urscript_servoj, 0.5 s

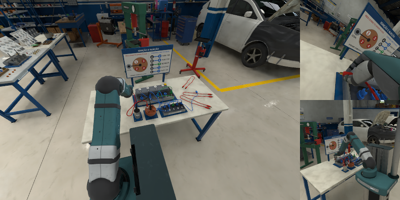R joints 101 47 93 -16 13, -56 -697 951, 7 -35 -94, -35 -88 30, 3, tips 14 34 124, 16 58 125, 6 45 63. Torso joints 673. Base. Head -103 45. Camera -78 93 1628, -16 -69 -71, -98 22 0
servoj([1.7673, 0.8286, 1.6208, -0.2776, 0.2213])
rq_move(248)
set_thumb([0.014, 0.034, 0.124])
set_index([0.016, 0.058, 0.125])
set_middle([0.006, 0.045, 0.063])
set_torso([0.673])
set_base([0.000, 0.000, 0.0000])
set_head([-1.7926, 0.7877])

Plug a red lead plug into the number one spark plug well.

servoj([1.8003, 0.9109, 1.3644, -0.0680, -0.2682])
rq_move(255)
set_thumb([0.017, 0.051, 0.118])
set_index([0.018, 0.043, 0.119])
set_middle([0.006, 0.044, 0.063])
set_base([0.000, 0.000, -0.0003])
